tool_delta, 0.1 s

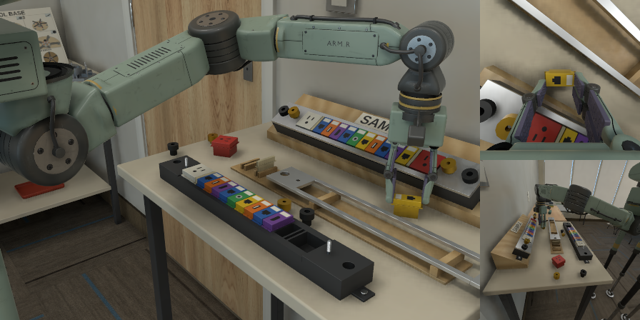R 279 396 760, 0 100 0, -94 0 33, 44. Base. Camera 438, -1 40 92, 100 2 0

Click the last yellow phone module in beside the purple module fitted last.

R501502495500500502490 B500500500
